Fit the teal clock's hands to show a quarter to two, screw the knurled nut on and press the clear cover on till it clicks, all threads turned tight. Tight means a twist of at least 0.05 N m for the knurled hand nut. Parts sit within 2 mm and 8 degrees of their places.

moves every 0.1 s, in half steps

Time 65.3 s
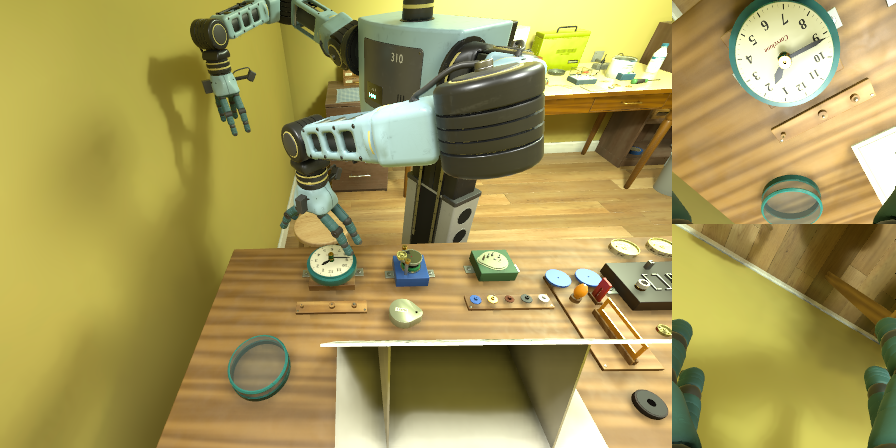C540 R417582469500600500550500413112t519434631i519566631m481566631r481434631e459518533 L480611373501600500586499448112t519581622i519417620m481416621r481583621e532531322

L466508433500448500500t500501499i500500499m500499499r500501499
L461508423499440502500t500494502i500510505m500510504r500491504
L458510418499436502500t500497502i500505504m500503502r500495503
L457510415499434502500i500505504m500504503r500497502
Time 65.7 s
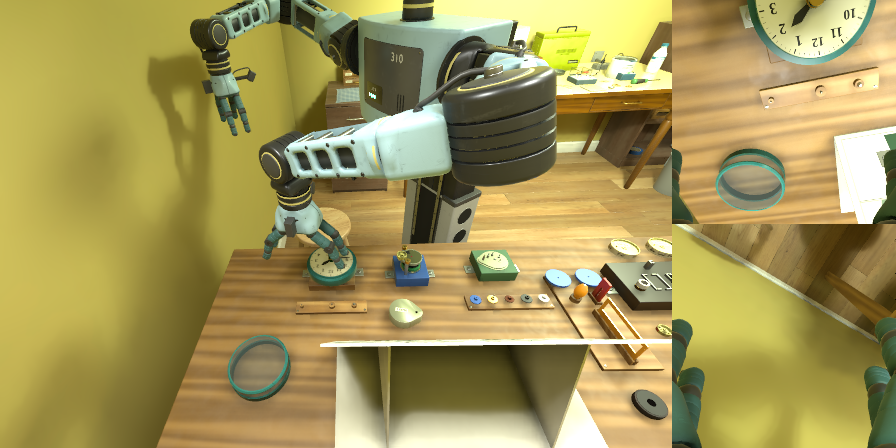C540 R417582469500600500550500413112t519434631i519566631m481566631r481434631e458518533 L473612359501600500598499483112t519577625i519423624m481422624r481577624e534532321

L457510415499432502500t500496502i500505503m500507504r500492504
L456510417499432502500t500486505i500519507m500522508r500478508
L458510418499434502500t500501500i500499500m500501500r500500501
L458510418499434502500t500505498i500495498r500506497e485508506
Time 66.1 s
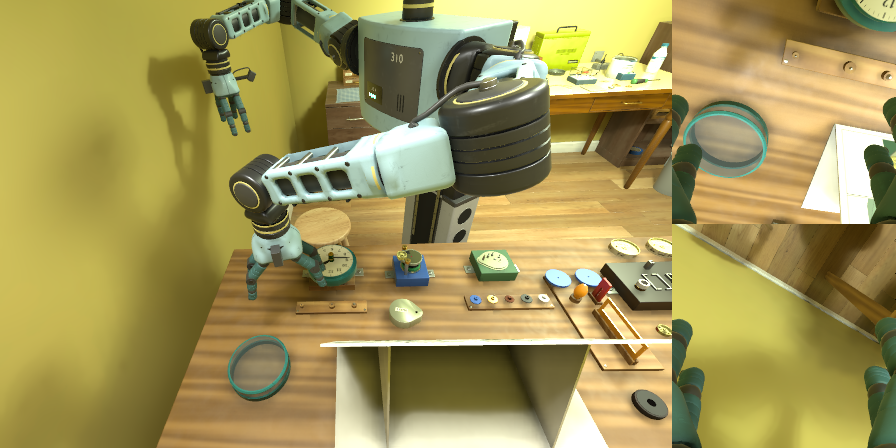C540 R417582469500600500550500413112t519434631i519566631m481566631r481434631e459518533 L465614344501600500597499524112t519572627i519430628m481432628r481568629e534534321

L456508417499434502500t500507497m500490496e477508510
L456510417499434502500r500505497e472508513
L458512418499434502500e472518513
L459518419499436502500e466524517
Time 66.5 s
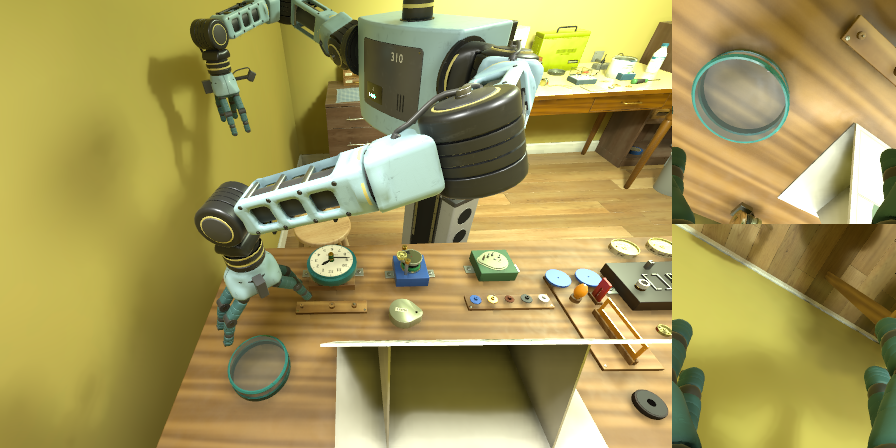C540 R417582469500600500550500413112t519434631i519566631m481566631r481434631e459518533 L457617329501600501579499561112t519576625i519424626m481424625r481575625e530536323

L461528426499440502500
L471542444496454502500
L480548464496470502500
L492538484
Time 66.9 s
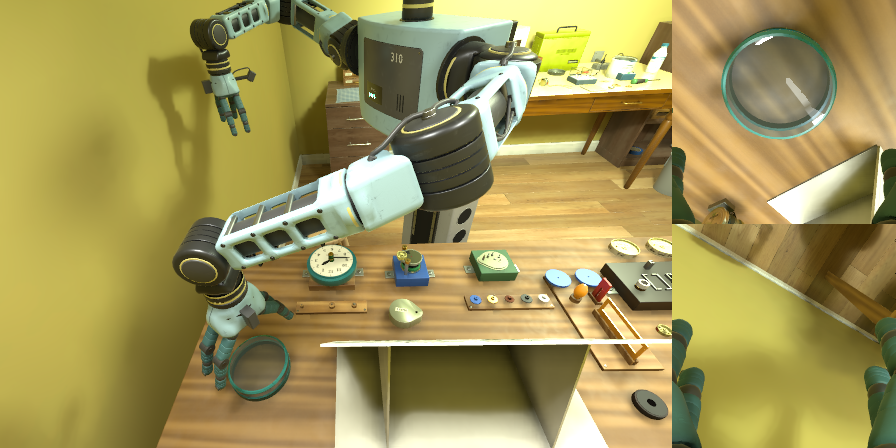C540 R417582469500600500550500413112t519434631i519566631m481566631r481434631e459518533 L452624320501600500561499580112t519576625i519424626m481424625r481576625e524542326

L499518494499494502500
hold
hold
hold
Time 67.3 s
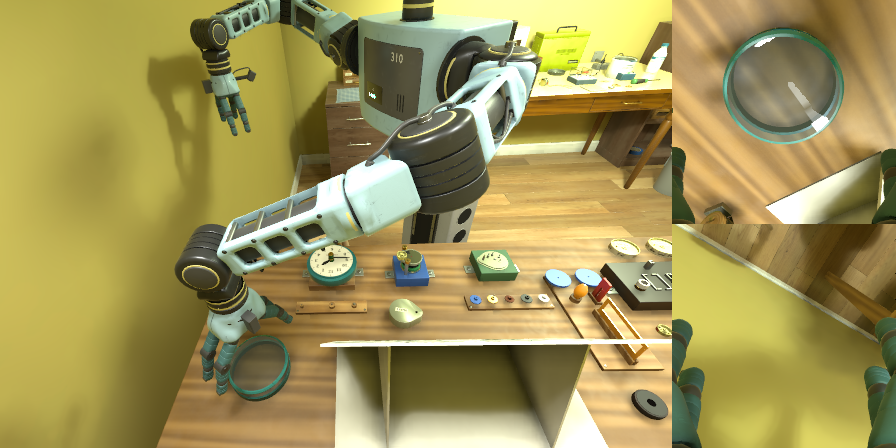C540 R417582469500600500550500413112t519434631i519566631m481566631r481434631e459518533 L452625319500600500559500581112t519576625i519424626m481424625r481576625e523543327

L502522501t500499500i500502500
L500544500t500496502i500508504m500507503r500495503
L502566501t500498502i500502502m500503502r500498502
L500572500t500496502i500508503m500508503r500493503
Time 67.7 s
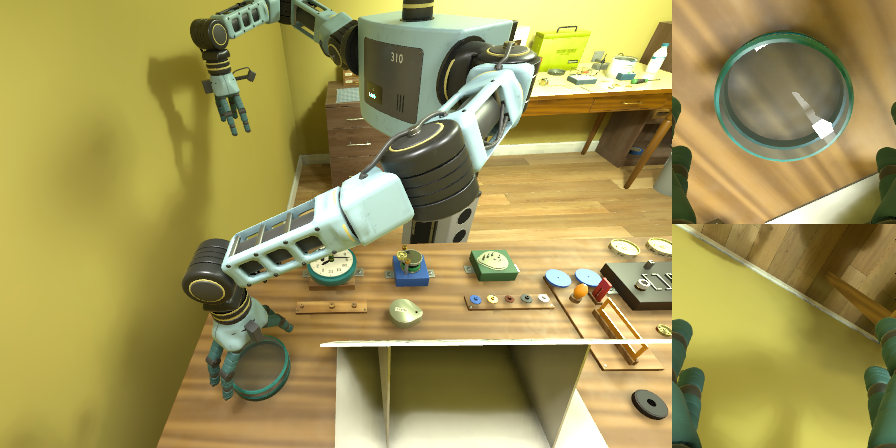C540 R417582469500600500550500413112t519434631i519566631m481566631r481434631e459518533 L451633319501600500559500580112t519573627i519428628m481428627r481573627e522547328

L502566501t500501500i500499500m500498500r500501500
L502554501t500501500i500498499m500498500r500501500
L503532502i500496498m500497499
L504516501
